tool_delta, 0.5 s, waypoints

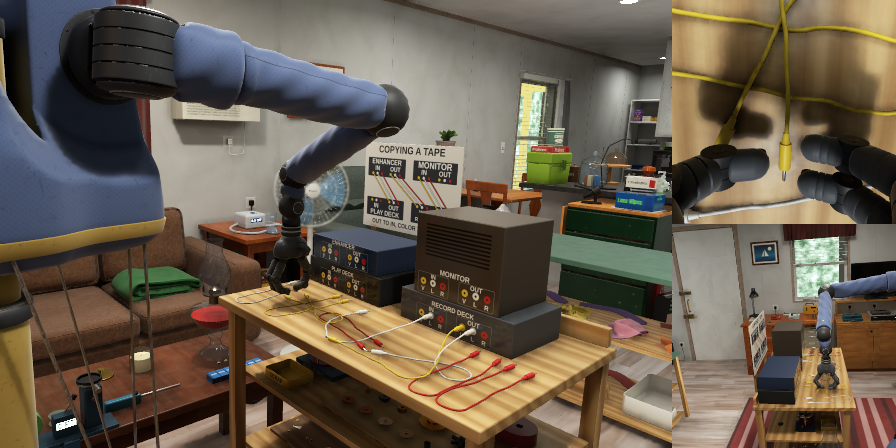R -126 490 1543, 0 100 0, -78 0 -62, 22, tips 0 -23 159, 15 22 160, -15 22 160. Base. Camera 1319, 1 18 98, 100 -3 0

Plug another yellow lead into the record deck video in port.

R500501513500499500499t500500500i500500500m500500500 B500500500
